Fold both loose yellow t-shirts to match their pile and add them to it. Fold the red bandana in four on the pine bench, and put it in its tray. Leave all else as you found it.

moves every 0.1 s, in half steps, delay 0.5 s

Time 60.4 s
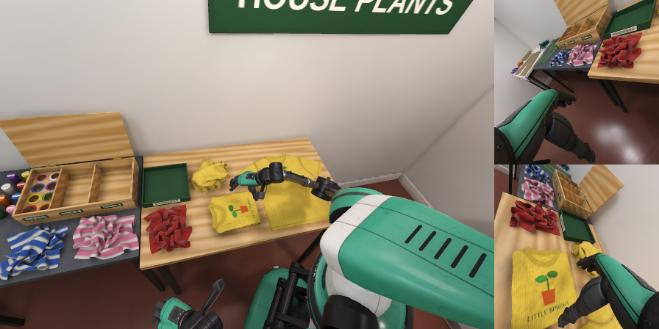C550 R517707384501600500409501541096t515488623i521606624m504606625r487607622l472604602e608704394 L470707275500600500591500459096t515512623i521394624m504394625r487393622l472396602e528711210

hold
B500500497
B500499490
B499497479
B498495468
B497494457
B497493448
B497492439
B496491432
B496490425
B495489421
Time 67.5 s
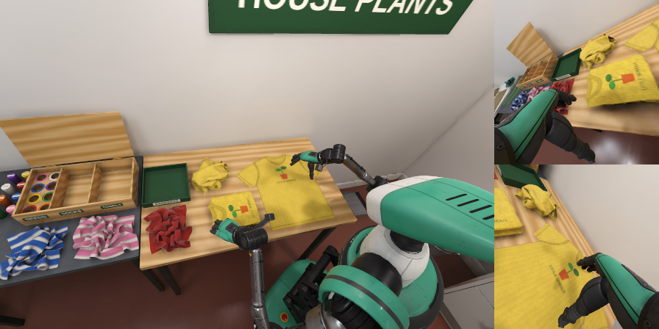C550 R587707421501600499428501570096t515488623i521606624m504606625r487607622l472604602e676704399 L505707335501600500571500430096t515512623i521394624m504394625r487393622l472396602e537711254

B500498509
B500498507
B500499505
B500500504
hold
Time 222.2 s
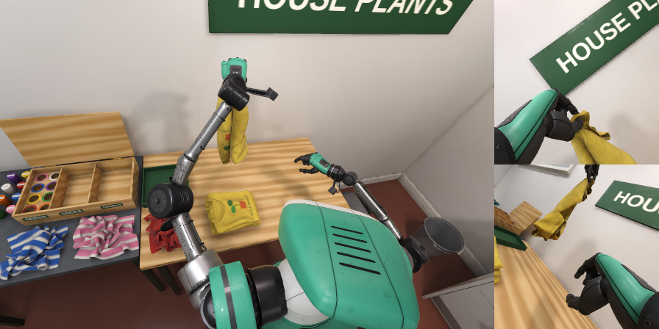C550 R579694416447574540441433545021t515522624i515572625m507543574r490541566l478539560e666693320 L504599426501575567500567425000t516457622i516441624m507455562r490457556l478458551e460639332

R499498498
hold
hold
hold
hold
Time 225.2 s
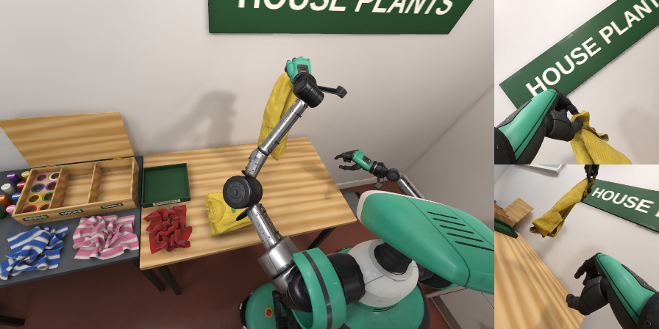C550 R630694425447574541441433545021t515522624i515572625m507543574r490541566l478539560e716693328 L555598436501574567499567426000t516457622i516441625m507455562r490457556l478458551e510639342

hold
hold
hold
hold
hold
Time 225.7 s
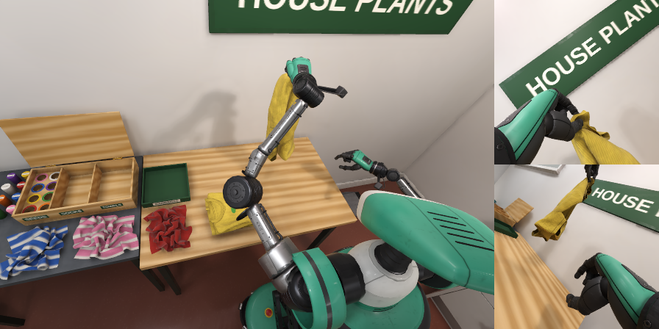C550 R630694425447574541441433545021t515522624i515572625m507543574r490541566l478539560e716693328 L555598436501574567499567426000t516457622i516441625m507455562r490457556l478458551e511639342

hold
hold
hold
hold
hold
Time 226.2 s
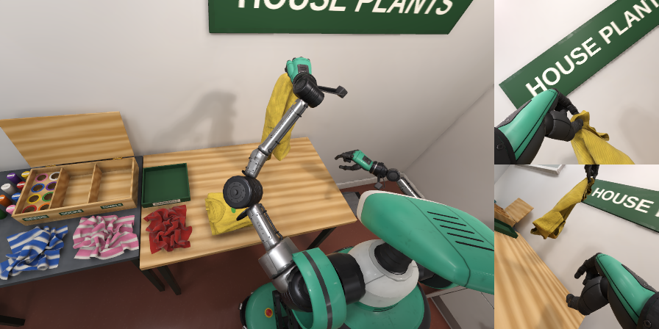C550 R630694425447574541441433545021t515522624i515572625m507543574r490541566l478539560e716693328 L555598436501574567499567426000t516457622i516441625m507455562r490457556l478458551e511639342

hold
hold
hold
hold
hold
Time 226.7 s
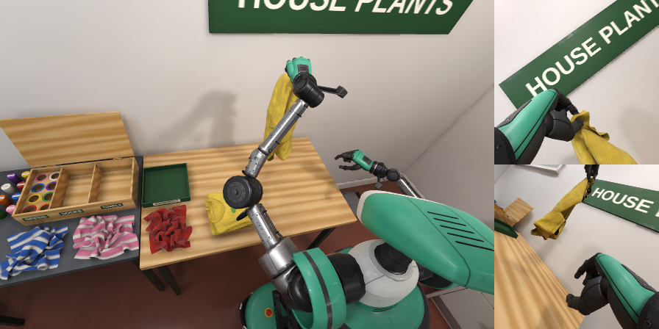C550 R630694425447574541441433545021t515522624i515572625m507543574r490541566l478539560e716693328 L555598436501574567499567426000t516457622i516441625m507455562r490457556l478458551e511639342

hold
hold
hold
hold
hold
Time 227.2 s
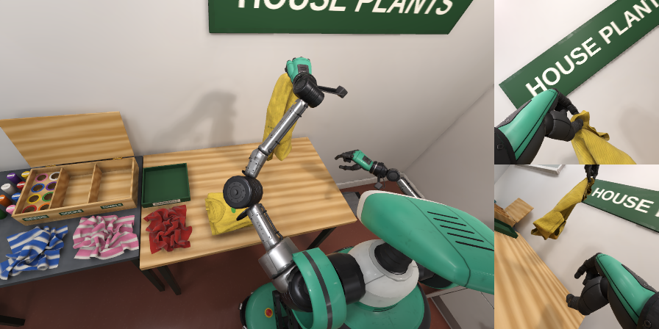C550 R630694425447574541441433545021t515522624i515572625m507543574r490541566l478539560e716693328 L555598436501574567499567426000t516457622i516441625m507455562r490457556l478458551e511639342

hold
hold
hold
hold
hold
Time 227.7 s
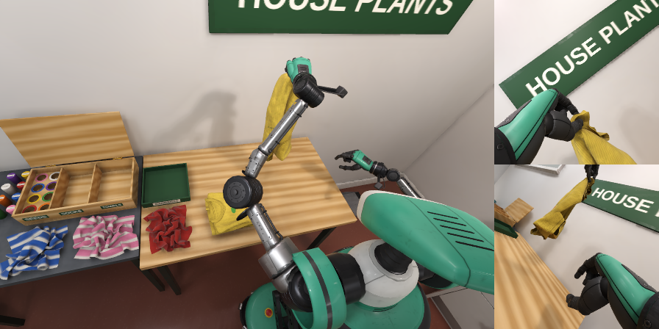C550 R630694425447574541441433545021t515522624i515572625m507543574r490541566l478539560e716693328 L555598436501574567499567426000t516457622i516441625m507455562r490457556l478458551e511639342

hold
hold
hold
hold
hold
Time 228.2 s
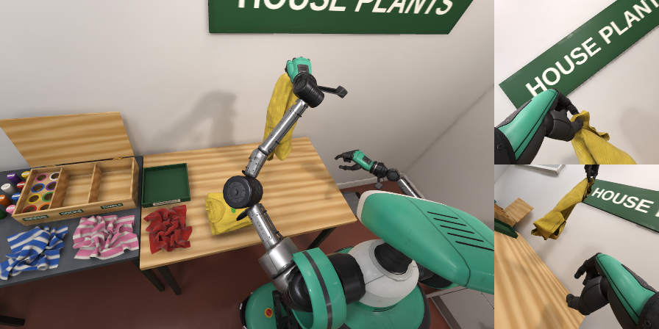C550 R630694425447574541441433545021t515522624i515572625m507543574r490541566l478539560e716693328 L555598436501574567499567426000t516457622i516441625m507455562r490457556l478458551e511639342

R494498496497506508500t500499500i500501500
R487496494493512514500t500498500
R482494492491516516500
R479494491492516518500i500501500
R477494490490516519500
R475492491490516519500t501499500i500502500
R472490490490516519500
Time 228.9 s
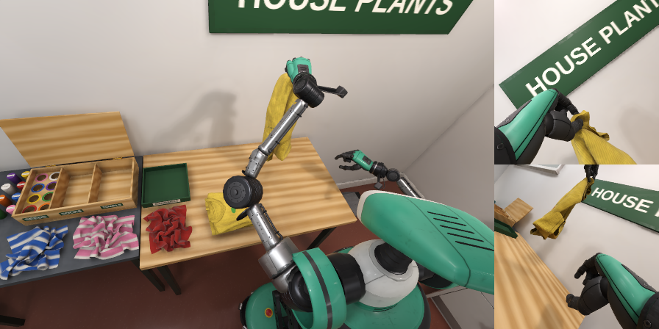C550 R630693424446574541443432547021t515522624i515572625m507543574r490541566l478539560e716693328 L555598436501574567499567426000t516457622i516441625m507455562r490457556l478458551e511639342

R471492488492514518500t500498500
R471492488492516518500
R470492489490516519500i500501500
R467490487490516519500
R467490487491516516500t500499500i500501500
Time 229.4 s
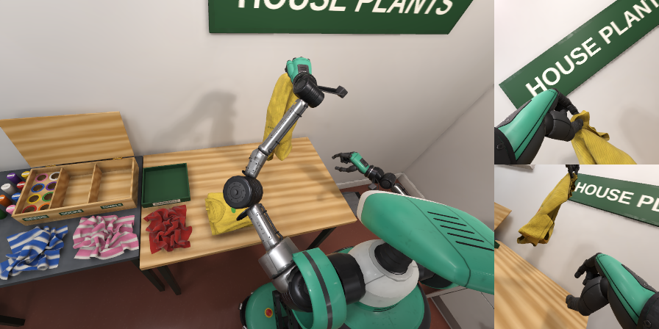C550 R624692423441568543461429559024t515520624i515574625m507543574r490541566l478539560e713699325 L555598436501574567499567426000t516457622i516441625m507455562r490457556l478458551e511639342

R467490487491516516500
R466490486491516516500t500498500i500501500
R464490486490516519500
R462490485490516519500i500502500e422524477
R462490485490514519500e434516481
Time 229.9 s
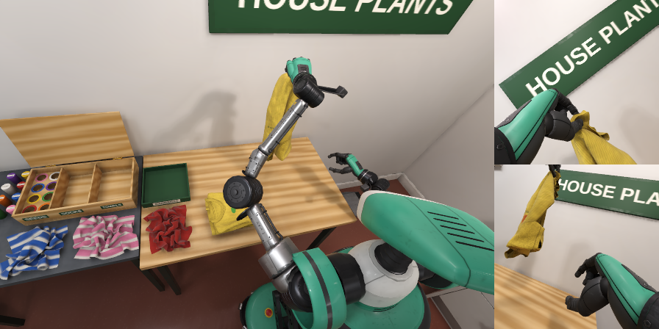C550 R616690420436562546482430569026t515518624i515575625m507543574r490541566l478539560e695716320 L555598436501574567499567426000t516457622i516441625m507455562r490457556l478458551e511639342

R464490484491514516500t500499500e441512483
R464490486491516516500e439508482
R462490485492516518500t500498500i500501500e441504481
R460488486490516519500e438502480
R462490485490516517500i500502500e441500481
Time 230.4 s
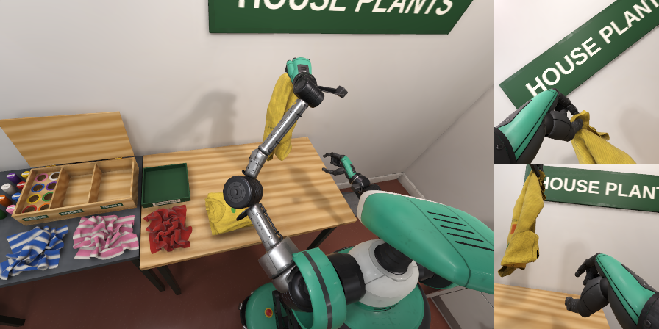C550 R607687417434555551503434575029t515517624i515577625m507543574r490541566l478539560e673726314 L555598436501574567499567426000t516457622i516441625m507455562r490457556l478458551e511639342

R462488485491516516500e443498482
R464490486491514516500e454498486
R477494490494508511500e496500510
R490496497498504505500e543502537
Re569502554
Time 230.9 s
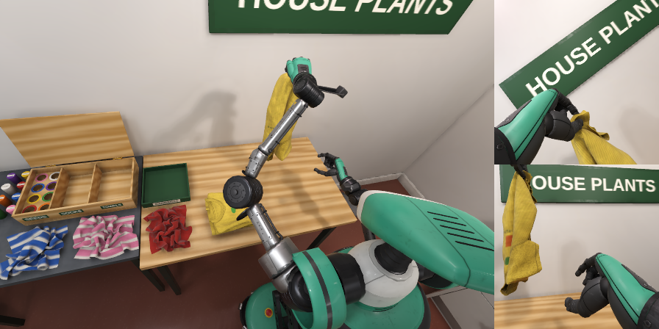C550 R598684414433549556523442578031t515515624i515578625m507543574r490541566l478539560e657728309 L555598436501574567499567426000t516457622i516441625m507455562r490457556l478458551e511639342

Re573496559
Re574490561
R499498498e572484562
Rt500499500e562480559
R487496494496504506500e518490538
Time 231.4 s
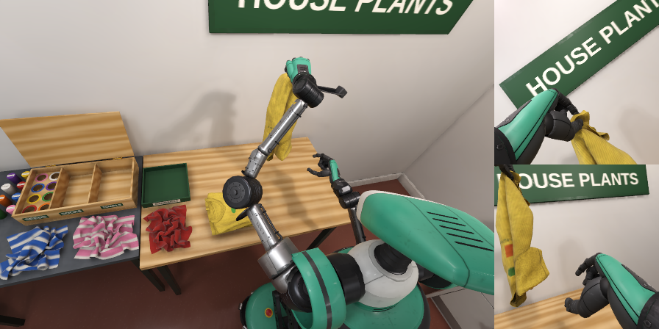C550 R591682411434545560537450578032t515515624i515580625m507543574r490541566l478539560e652727310 L554598435501574567499567426000t516457622i516441625m507455562r490457556l478458551e511639342

R473492492493510514500t500498500i500501500e472500522
R462490487491514516500e450504516
R462490485491516516500e450500520
R464490484490516517500e453496523
R464490486490516519500t500499500i500501500e454494525
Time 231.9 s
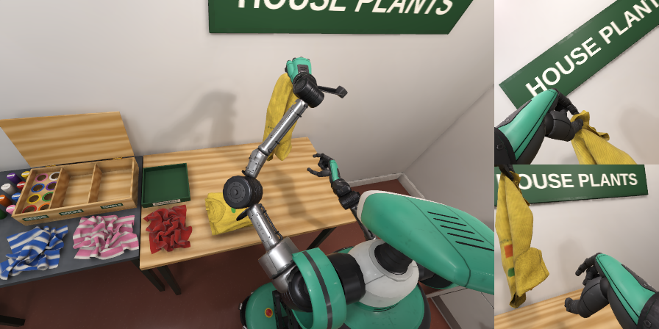C550 R591682411434544560538450578032t515515624i515580625m507543574r490541566l478539560e670725325 L554598436501574567499567426000t516457622i516441625m507455562r490457556l478458551e510639342

R467490487490516519500e455492527
R467490487490516519500t500498500i500502500e455490529
R469490487490514517500e456488531
R470490489491514516500e458486530
R472492490491516516500t501499500e457484528
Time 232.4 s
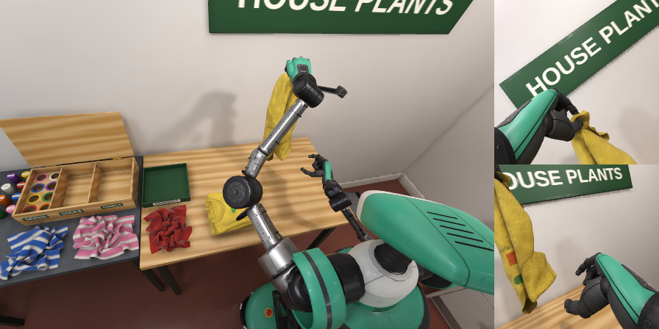C550 R583680409436540565553462576034t514513624i515581625m507543574r490541566l478539560e661724330 L554598436501574567499567426000t516457622i516441625m507455562r490457556l478458551e511639342

R473490492490516519500i500501500e457482526
R475492491490516519500e455484516
R477494490490514519500t500499500i500502500e456484513
R479494491490514517500e461482516
R480494493491514516500e466478522
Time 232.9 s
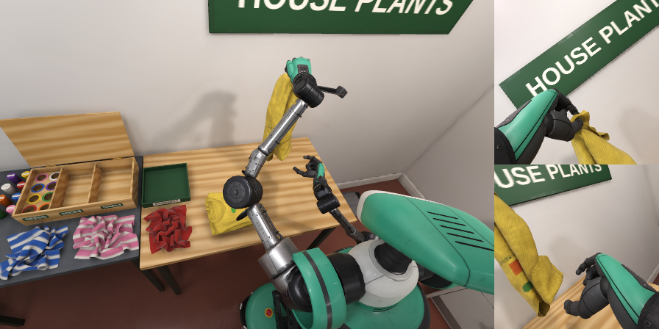C550 R575677406439535571568477570037t514511624i515582625m507543574r490541566l478539560e650722337 L554599436501574567499567426000t516457622i516441625m507455562r490457556l478458551e511639342

R488494496494510511500e476484516
Re490494506
hold
hold
hold
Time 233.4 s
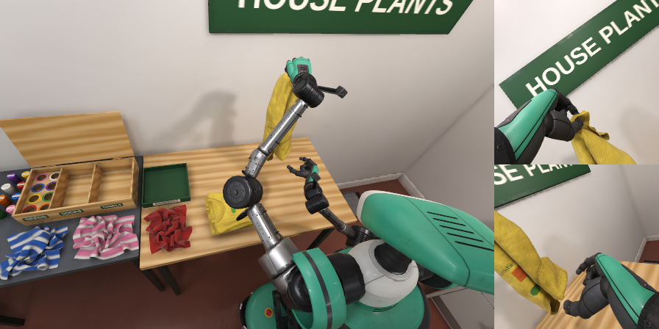C550 R569676404444532576579494561039t515510624i515584625m507543574r490541566l478539560e639718342 L554599436501574567499567426000t516457622i516441625m507455562r490457556l478458551e511639342

R499500498
R498502501
R494502507e503492512
R492502512e504488520
R489502515e503486523
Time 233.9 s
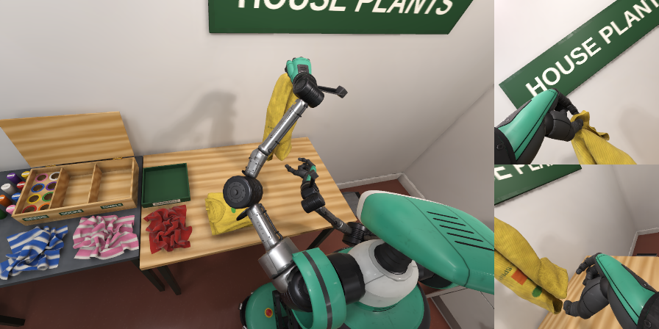C550 R567675403446531578582500557039t515510624i515584625m507543574r490541566l478539560e636715344 L555598436501574567499567426000t516457622i516441625m507455562r490457556l478458551e511639342

R487506516e500488522
R486504519e500486522
R484506519e497484520
R482504520e497484520
R483506522e497484520
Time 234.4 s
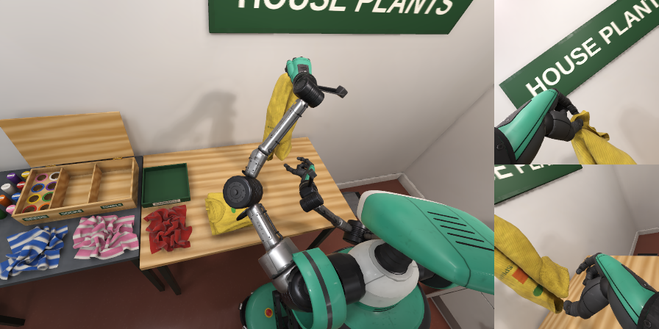C550 R566675405446531578582500557039t515510624i515584625m507543574r490541566l478539560e636714346 L555598436501574567499567426000t516457622i516441625m507455562r490457556l478458551e511639342

R483506522500500500500e497484520
R483504522e497482519
R484504519e497484519
R484504519e497484519
R486506519e498484516
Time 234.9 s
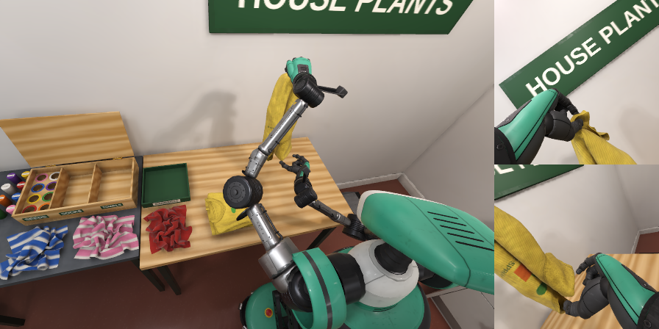C550 R562677410446531578582500557039t515510624i515584625m507543574r490541566l478539560e636711351 L555598436501574567499567426000t516457622i516441625m507455562r490457556l478458551e511639342

R487504516e498484516
R490502513e500484515
R493502509e499488513
hold
hold
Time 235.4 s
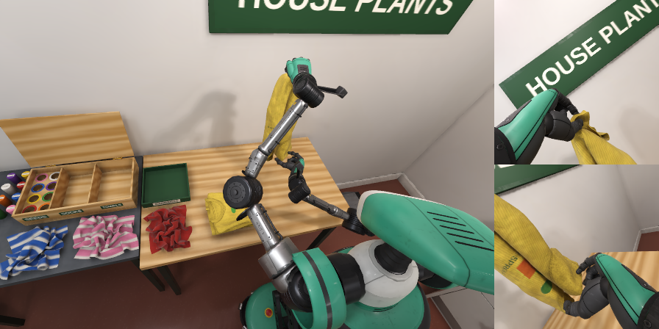C550 R558678416446531578582500557039t515510624i515584625m507543574r490541566l478539560e635707356 L554599436501574567499567426000t516457622i516441625m507455562r490457556l478458551e510639342

R499500498
hold
hold
hold
hold
